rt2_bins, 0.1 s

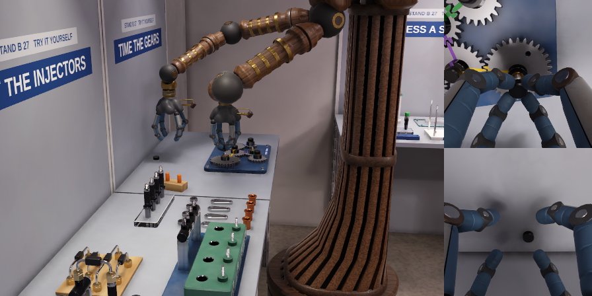R 753 -41 110, 0 0 -100, 70 71 0, 77, tips 0 -48 179, 48 0 179, 0 49 179, -49 0 179. L 486 47 99, 0 0 -100, -58 81 0, 20, tips 0 20 177, 20 0 177, 0 -20 177, -20 0 176. Base. Camera 163 2208 742, 15 -95 -29, -99 -15 0

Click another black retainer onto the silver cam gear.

0 128 128 128 128 128 128 154 128 128 128 128 128 128 128 128 128 128 128 128 128 128 127 128 128 128 248 128 128 128 128 128 128 128 128 128 128 128 128 128 128 128
